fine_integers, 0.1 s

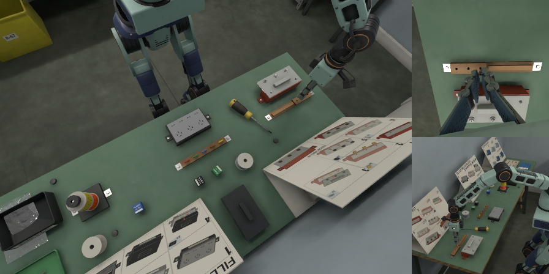R 547 346 64, 0 0 -100, 24 -97 0, 8. Base. Camera 681 -218 701, -26 21 -94, 52 85 5
54684,34648,6420,-31139,-3852,-60,781,0,0,0

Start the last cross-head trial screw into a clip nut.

54628,34518,8220,-29514,-10627,-45,5,10,1,-3
